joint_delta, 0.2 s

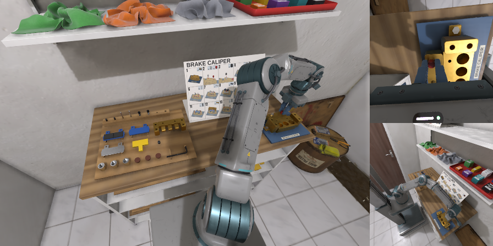R joints 29 53 -49 72 40 72 11, 416 -510 59, 1 0 -100, -100 0 -1, 14. Torso joints 462. Base. Head -15 49. Camera -2 131 611, 64 -17 -75, -26 -96 0

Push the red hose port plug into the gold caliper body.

R502508505504503491498486 B500500500 E501500
